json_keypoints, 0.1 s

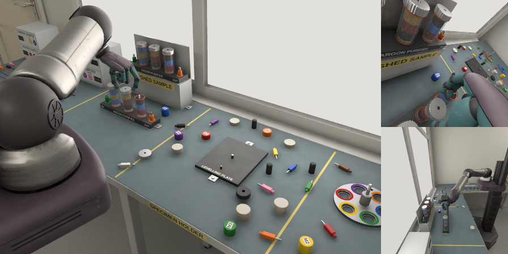R 484 505 125, 0 0 -100, 67 -74 0, 51, tips 14 13 125, 24 80 125, 6 80 125, -10 40 64, -22 39 58. Base. Camera -9 -525 665, 51 67 -55, 78 -62 -4
{"arm": {"points": [484.4, 504.6, 245.3, 460.3, 531.2, 125.4, 508.0, 478.0, 125.3], "thumb": [14.3, 13.4, 124.7], "index": [24.3, 79.6, 125.2], "middle": [6.3, 80.1, 125.1], "ring": [-10.2, 40.3, 64.1], "little": [-21.7, 39.2, 58.4]}, "base": [0.0, 0.0, 0.000]}

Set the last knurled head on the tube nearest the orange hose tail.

{"arm": {"points": [473.5, 472.1, 280.2, 448.5, 498.0, 160.2, 497.7, 445.9, 160.1], "thumb": [14.0, 12.8, 124.7], "index": [24.4, 80.2, 125.2], "ring": [-10.2, 40.3, 65.2], "little": [-21.4, 39.2, 58.7]}, "base": [0.0, -0.2, 0.000]}
